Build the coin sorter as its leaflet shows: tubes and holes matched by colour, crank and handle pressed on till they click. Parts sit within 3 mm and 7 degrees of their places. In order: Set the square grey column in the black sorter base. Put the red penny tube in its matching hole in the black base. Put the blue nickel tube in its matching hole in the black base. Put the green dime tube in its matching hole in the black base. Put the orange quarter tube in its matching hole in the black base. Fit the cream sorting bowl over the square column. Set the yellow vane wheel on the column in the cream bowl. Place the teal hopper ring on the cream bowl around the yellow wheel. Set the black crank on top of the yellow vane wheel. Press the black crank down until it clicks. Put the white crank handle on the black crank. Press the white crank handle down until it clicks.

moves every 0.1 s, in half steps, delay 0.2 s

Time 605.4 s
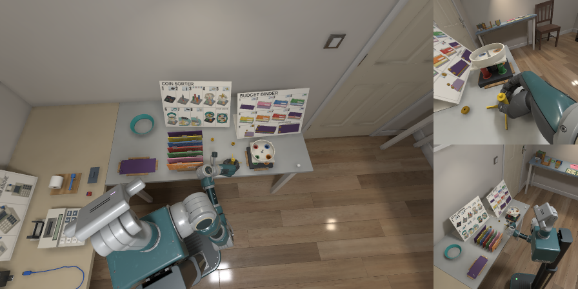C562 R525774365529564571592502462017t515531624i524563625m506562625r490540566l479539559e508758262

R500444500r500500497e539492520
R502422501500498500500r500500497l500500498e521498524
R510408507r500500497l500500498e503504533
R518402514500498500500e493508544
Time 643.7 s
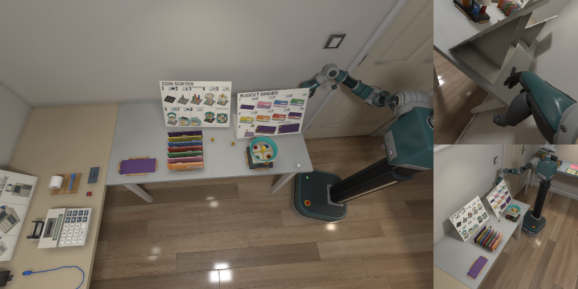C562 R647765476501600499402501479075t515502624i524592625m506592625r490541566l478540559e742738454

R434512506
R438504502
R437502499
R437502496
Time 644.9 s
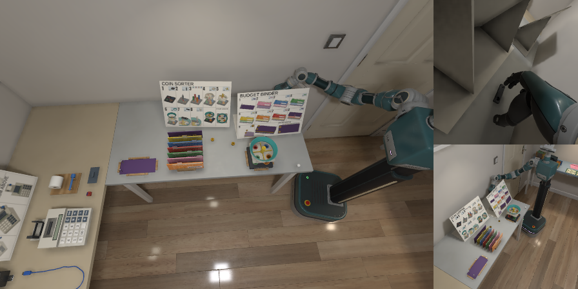C562 R606772477501600499402501478075t515502624i524592625m506592625r490541566l478540559e705738457

R502498496500500500500
hold
R496500495
R487502495501500503500
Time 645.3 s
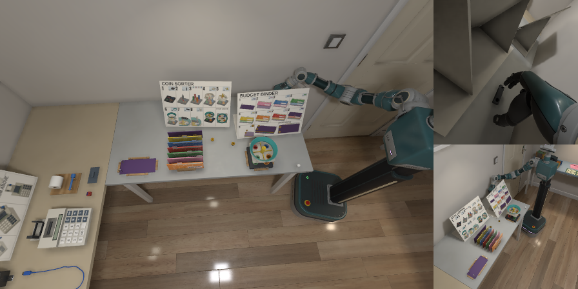C562 R606772477501600500402501478075t515502624i524592625m506592625r490541566l478540559e703737457

R481508493499500506500
R478518491498500508500
R481526493
R489532494499500502500
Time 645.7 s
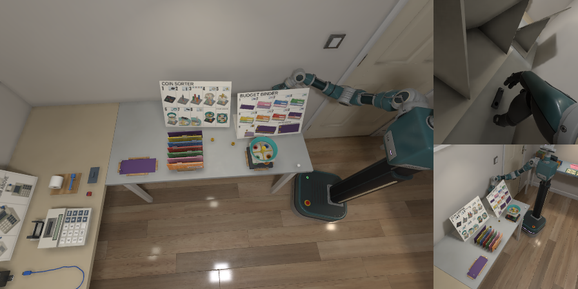C562 R602774476498600499402498478075t515502624i524592625m506592625r490541566l478540559e702738456

R497532496
R502528496
R504518497
hold
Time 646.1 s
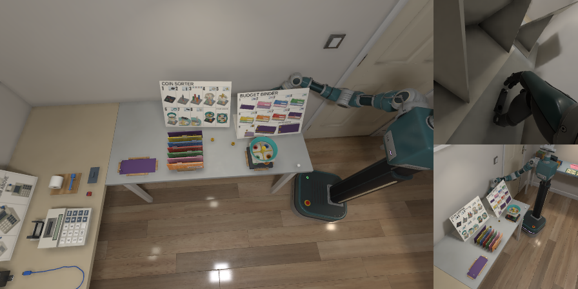C562 R600780475497600498402497478075t515502624i524592625m506592625r490541566l478540559e700739453

Rt500500501
hold
hold
R501504498501500498500t500505500i500494500m500495500
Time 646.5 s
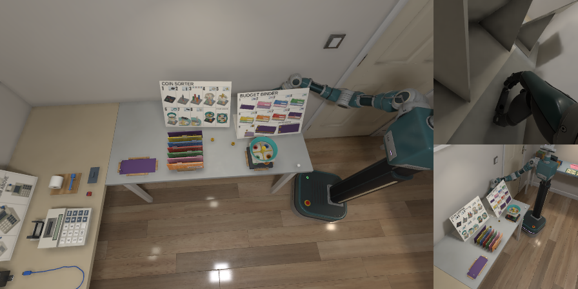C562 R600781475497600498402497478076t515501624i524592625m506592625r490541566l478540559e699740453

R501502498t500504500
R501500498501500498500i500494500m500495500
Rt499505500i500494500m500495500
Rt500505500i500494500m500495500
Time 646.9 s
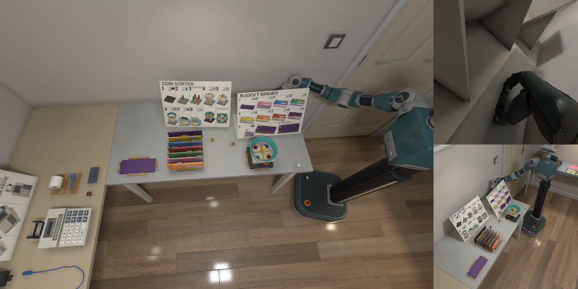C562 R600782475499600499402498479070t516502624i524587625m506588625r490541566l478540559e699739453

Rt500505500i500495500m500495500
Rt500505500i500495500m500495500
Rt500501500i500500501m500495500
Rt500499500i500501500m500499500
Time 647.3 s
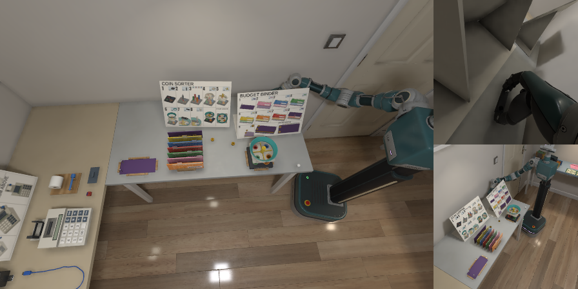C562 R600782475499600499402499479061t515506624i524581625m506583625r490541566l478540559e699739453

R502494496t500505500i500498500m500499500
R504484497t500511500i499495499m500497499r500500498l501500498
R512470499t501514500i499494500m500495499r500500497
R524462501l501500497e516498508
R549466505i500493499m500494499r500500497
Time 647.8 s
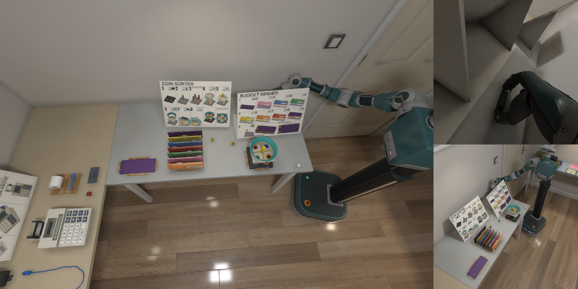C562 R600780475499600499402499478060t515507624i524581625m506582625r490541565l479539559e699739453

R573474506r500500497l500500498
R588478508l500500498
R591480507t500513499r500500497l500500498
R590476504498502499500
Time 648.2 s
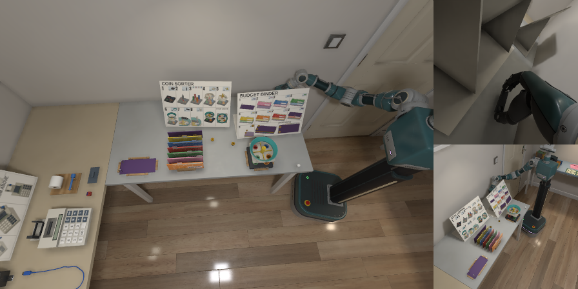C562 R609774477499600499402498479058t515507625i524580625m506581625r490540561l479540556e708739456

R589470501498506499500r500501497l500501498
R584464499500518500500e578500489
R576458497500528500500e569506480
R564456495498534499500t501513500r499501499l500501498
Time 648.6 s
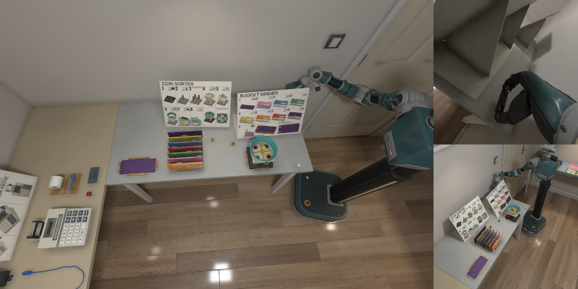C562 R629769478498600499402498481058t515507624i524580625m506581625r490541559l479540553e727738457

R553454494498536499500
R546450494498536499500
R540448496500536500500r500501499
R536446496501536498500
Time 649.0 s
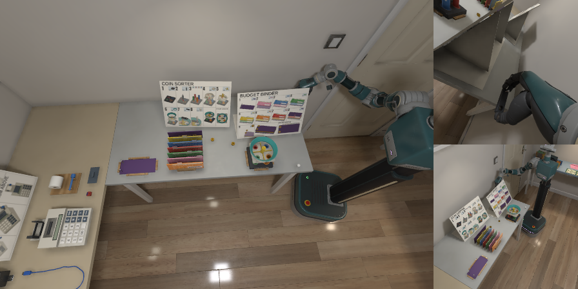C562 R643760478498600499400498504058t515507624i524580625m506581625r490542557l478541551e740740453

R532440494499536497500
R531434493498534499500
R528432494500532500500
R523440494500524500500
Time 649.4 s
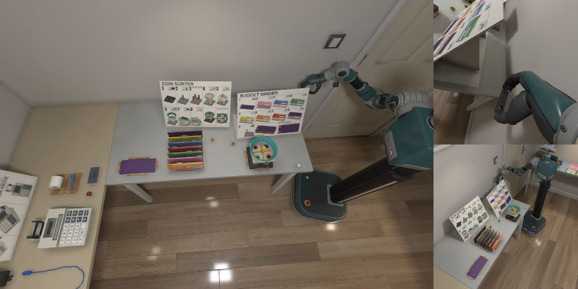C562 R651748477498600499405498531058t515507625i524580625m506581625r490543556l478541551e744740451

R518452496500516500500
R508474497498508499500
hold
hold
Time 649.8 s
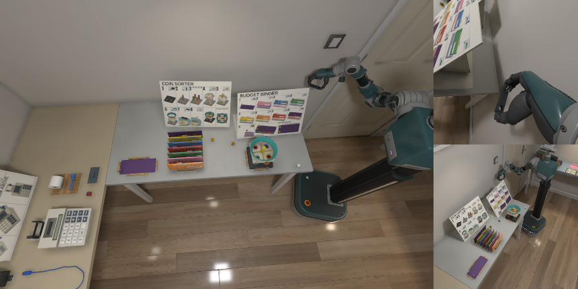C562 R656736476497600499412498548058t515507625i524580625m506581625r490543556l478541551e743738453

hold
R502498496
hold
B500501499
B500504498
B501507495
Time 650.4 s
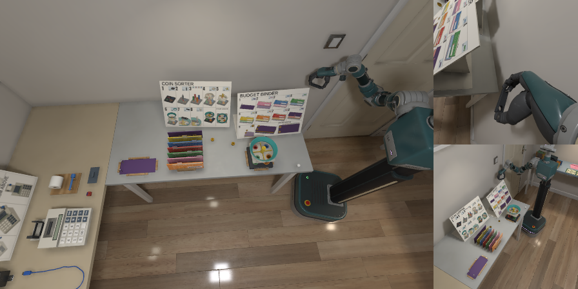C562 R657735476498600499413499549058t515507625i524580625m506581625r490543556l478541551e742737454

Rt502513499 B501511492
B502515489
B502519487
B503522484
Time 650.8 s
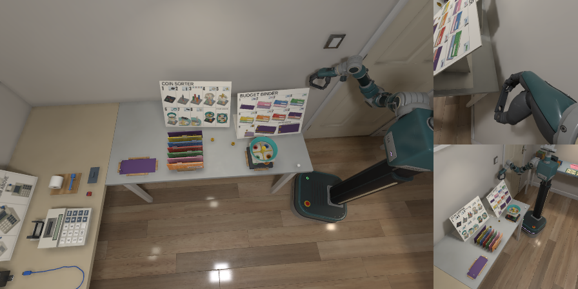C562 R658735475498600499414499550058t515507625i524580625m506581625r490543556l478541551e743737451

B503526482
B503529479
B503533477
B504536474
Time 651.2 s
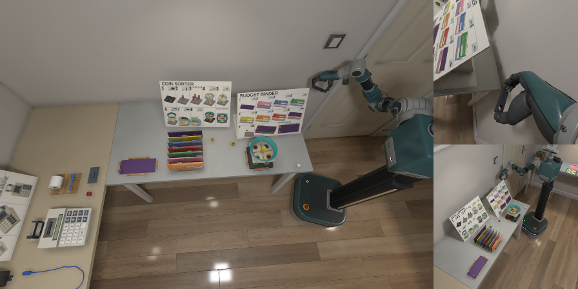C562 R660735469498600499416499554058t516507624i524580625m506581625r490543556l478541551e744737442

B505539472
B506542469
B506546467
B506549465
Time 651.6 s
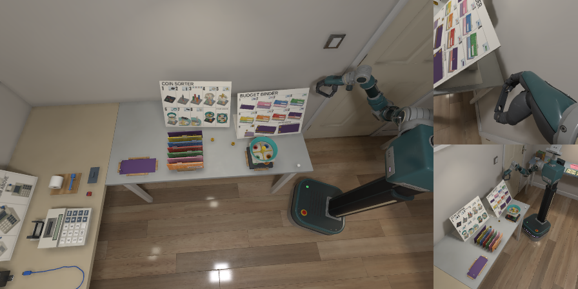C562 R664735459497600499420499560058t516507624i524580625m506581625r490543556l478541551e746737426

B506551463
B507554461
B508557459
B508559457
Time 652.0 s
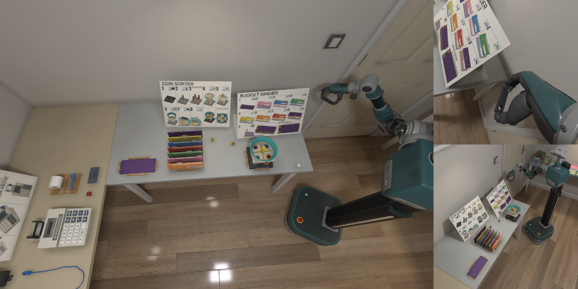C562 R668735445497600499427499568058t516507624i524580625m506581625r490543556l478541551e746737403

B509561456
B509563454
Rt500512500i499493500 B509566453
B509568451
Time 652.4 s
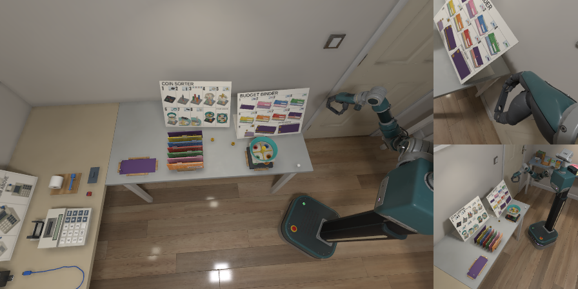C562 R672735428497600500436499577058t516507624i524580625m506581625r490543556l478541551e744737377

B510569450
B511570449
B511572448
B510573447
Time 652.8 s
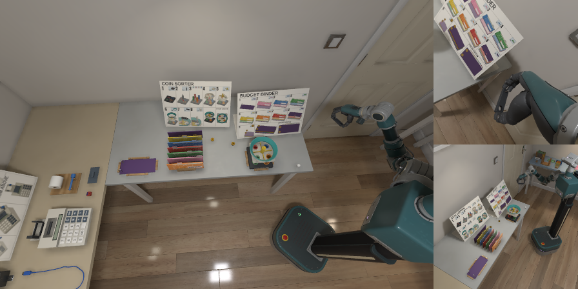C562 R672735408497600500448499586058t515507624i524580625m506581625r490543556l478541551e736738346

B510574447
B511575446
B511576445
R497500501501500498500 B511576445
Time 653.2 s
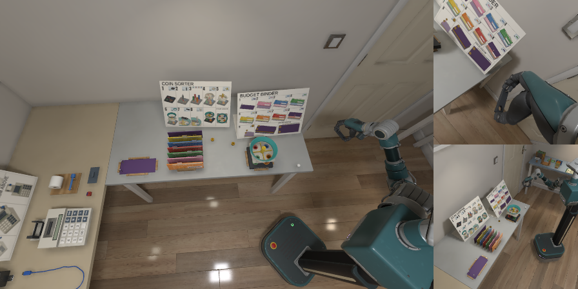C562 R670735386497600500462499593058t515507624i524580625m506581625r490543556l478541551e723738315

B511576445
B512576445
B512576445
B511576445
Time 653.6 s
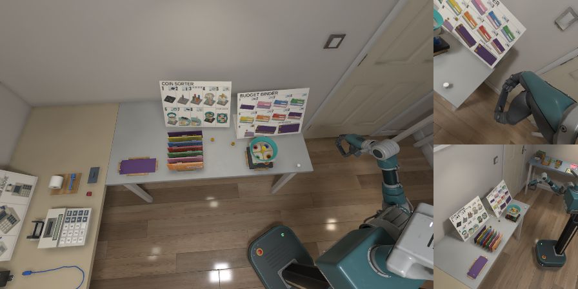C562 R664735364498600501478498598058t515507624i524580625m506581625r490543556l478541551e705737286

B511576445
B511575446
B511574447
B510573447
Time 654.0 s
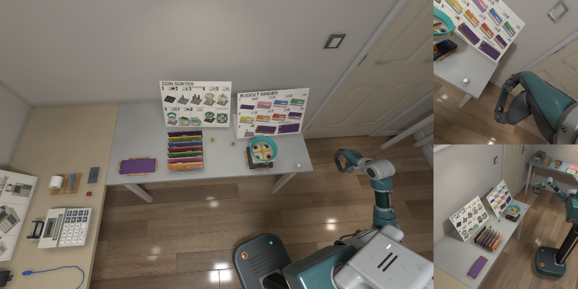C562 R654735344498600501495498600058t515507624i524580625m506581625r490543556l478541551e681737259

B510572448
B510571449
B510569450
B510567451
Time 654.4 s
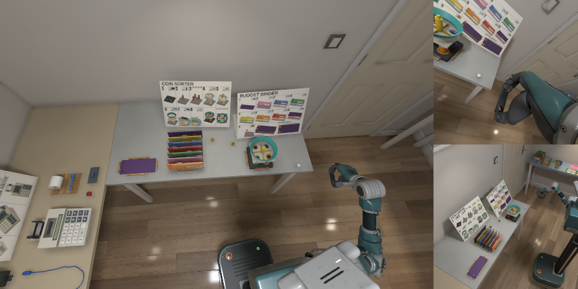C562 R641735326498600502510498599058t515507624i524580625m506581625r490543556l478541551e655737238

B509565453
B509564454
Rt499513499 B508562455
B508559457
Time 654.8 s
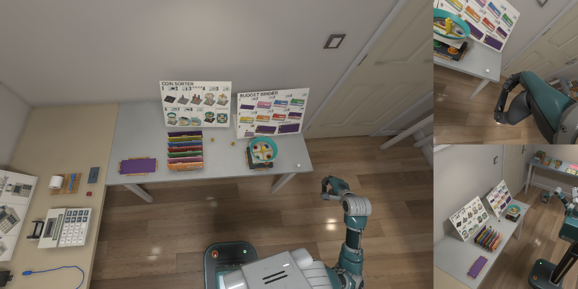C562 R627735311499600502525498597058t515507624i524580625m506581625r490543556l478541551e628737222

B508556460
B507554461
B506551463
Rt502513499 B506548465
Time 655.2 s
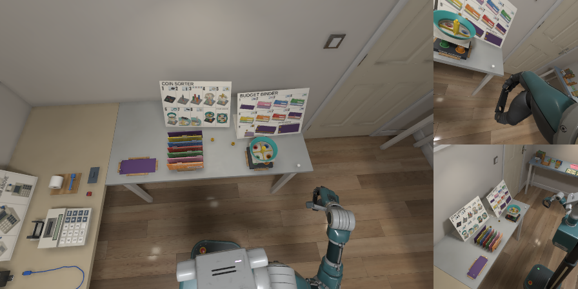C562 R613735300499600502537498593058t514507624i524580625m506581625r490543556l478541551e603737212

B506546467
B505543469
B505539472
B504536475
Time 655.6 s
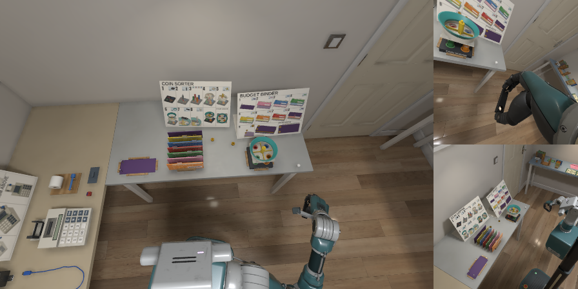C562 R601735292499600502547498588058t515507624i524580625m506581625r490543556l478541551e581737206

B504533477
B503529479
B503525481
B503522484
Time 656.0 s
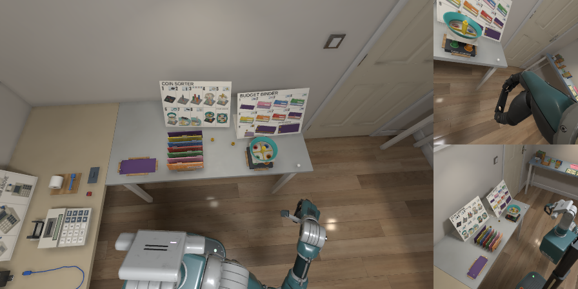C562 R591735287499600502554498584058t515507624i524580625m506581625r490543556l478541551e564737203

B502518487
B501515490
B501511492
B501507494
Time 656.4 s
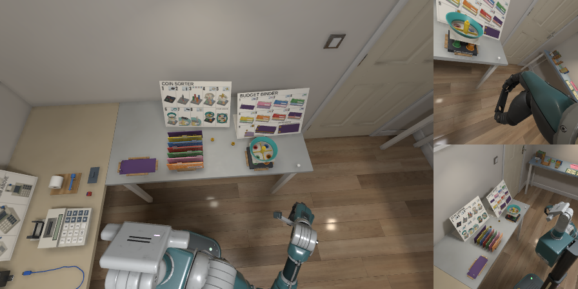C562 R585735285499600502558498582058t515507624i524580625m506581625r490543556l478541551e554737201

hold
hold
R495500518
R492498541500502500500
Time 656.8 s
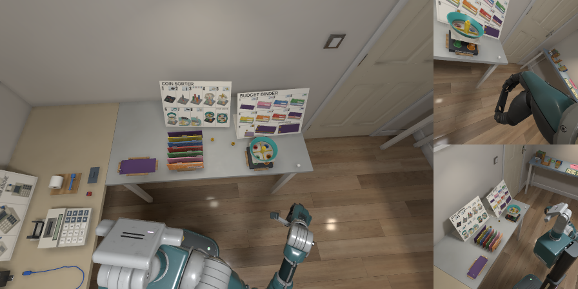C562 R583735284500600502559498580058t515507624i524580625m506581625r490543556l478541551e550737201

R489498569500508500500
R489500587500514500500
R486500596501522498500
R487498599501526498500
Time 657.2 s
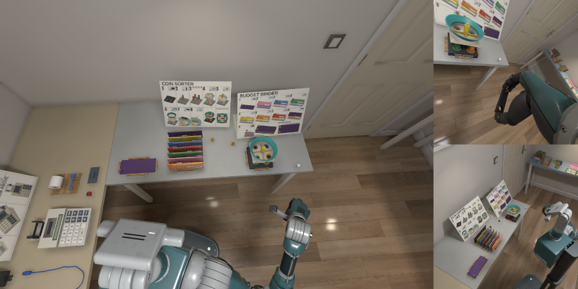C562 R582735292499600502561499579058t515507624i524580625m506581625r490543556l478541551e555735206

R486498601500530500500e521494608
R486502601500532500500e505504617
R484502600501532498500
R484500595501532498500
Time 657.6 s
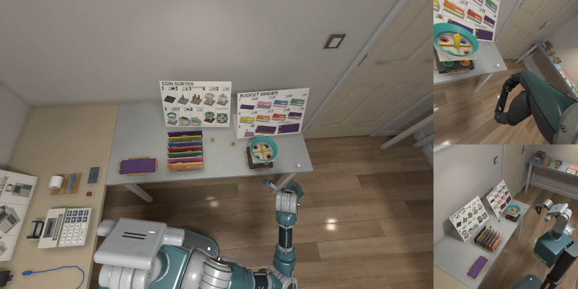C562 R580735313500600502575499566058t515507624i524580625m506581625r490543556l478541551e563732226

R483500593500532500500
R486502592500534500500
R485502594501534498500
R486504596501532498500
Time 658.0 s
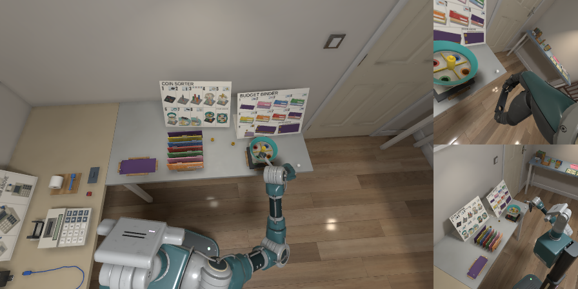C562 R577736334500600501589499546058t515507624i524580625m506581625r490543556l478541551e559732252

R486506596501532498500
R486506596500530500500
R485510594500526500500
R486514587501522498500
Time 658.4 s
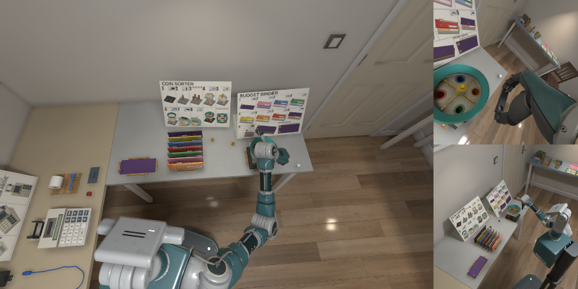C562 R575737355501600501597499522058t515507624i524580625m506581625r490543556l478541551e550728275

R489516569501516498500
R492516546501508498500
R496512521
R497504505502502501500
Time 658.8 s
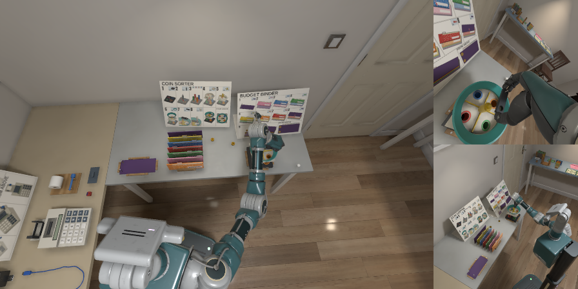C562 R573739374501600500600499506058t515507624i524580625m506581625r490543556l478541551e539718293

hold
hold
hold
hold
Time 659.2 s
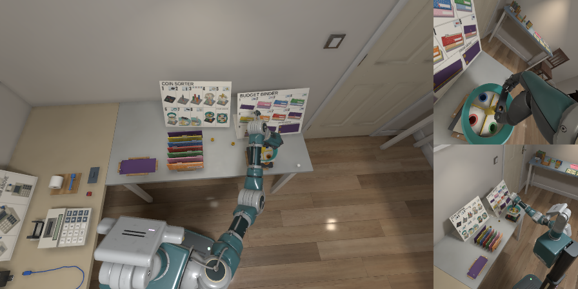C562 R572741377501600501600499504058t515507624i524580625m506581625r490543556l478541551e537716295

hold
R497500496
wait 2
Rt502513500
hold
R496500498
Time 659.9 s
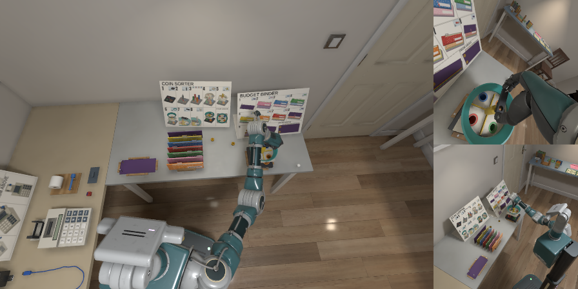C562 R572741377501600501600499504058t515507624i524580625m506581625r490543556l478541551e537716295

R496506498499498497500
R496510498
R496508498
R496508498
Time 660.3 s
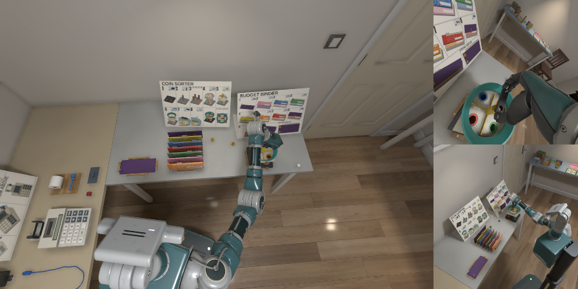C562 R572742377502600500600498504058t516507624i524580626m506581625r490543556l478541551e537717295

R496512498
R498512499
hold
hold
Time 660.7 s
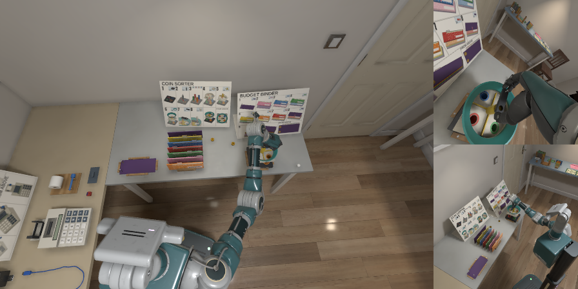C562 R572744377502600500600498505058t516507624i524580626m506581625r490543556l478541551e537718294

R497502496
R497496496t500513499
R500496496
R502498496
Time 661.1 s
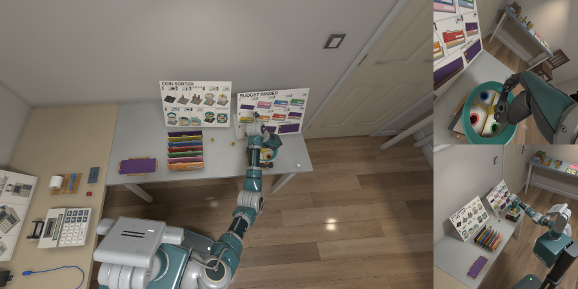C562 R572744377502600500600498505058t516507624i524580626m506581625r490543556l478541551e537718295

R500498496
hold
hold
hold
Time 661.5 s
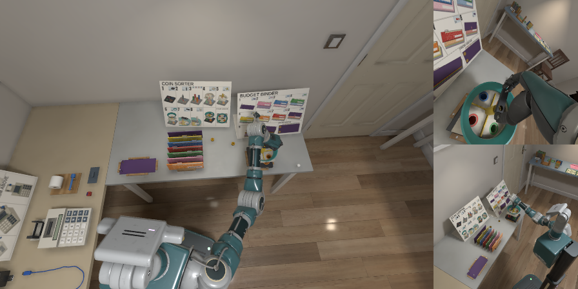C562 R573744376502600500600498504058t515507624i524580626m506581625r490543556l478541551e537718294

R498500499
R496504498
R496508498
R496508498
R496506498
R496504498
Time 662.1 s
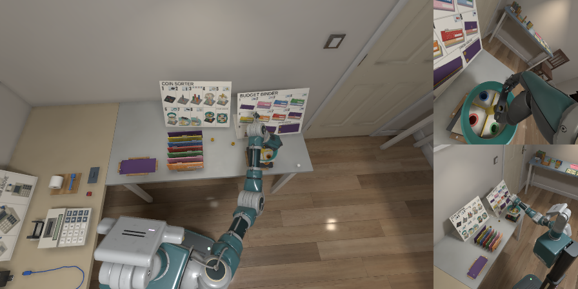C562 R573745376502600500600498505058t515507624i524580626m506581625r490543556l478541551e537718294

hold
hold
R499498497t500510500i500495499m500496499
Rt500503500i500498500m500499500
R498496499t500499500i500501500m500501500
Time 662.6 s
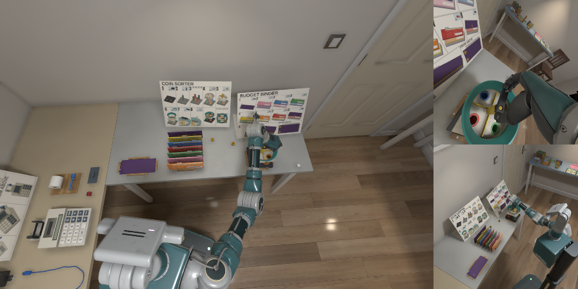C562 R573746376502600500600498504058t515507624i524580625m506581625r490543556l478541551e537719294

R496492498t500499500i500501500m500501500
R496480498t500498500i500502500m500502500
R497468496t500498500i500503500m500502500
R498460499t500495500i500507500m500507500r500499501l500499501
